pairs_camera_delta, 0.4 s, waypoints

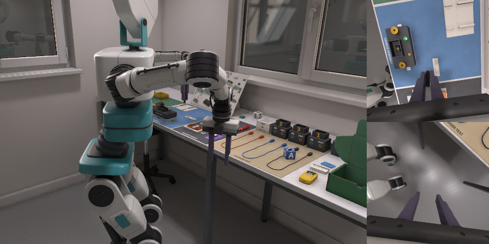R 137 147 1171, -1 95 33, 94 13 -32, 48. L 8 -150 1909, -1 94 33, 77 -20 60, 12. Base. Camera 614, 2 -95 -32

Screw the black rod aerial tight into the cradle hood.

R: position x=+0 y=+0 z=+0 rotation rx=+0.0 ry=+0.1 rz=-0.1 | L: position x=-87 y=-9 z=+7 rotation rx=+0.4 ry=-34.4 rz=-11.4 grip=-12 | base forward=+0 left=+0 turn_left=+0.0
